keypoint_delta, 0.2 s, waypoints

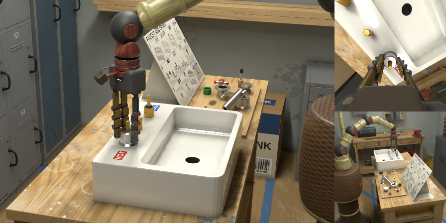R -93 595 1334, 0 100 0, 68 0 -74, 40. Base. Camera 1606, 1 37 93, 100 -2 0

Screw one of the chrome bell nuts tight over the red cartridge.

R499500501509500499493500503 B500500500
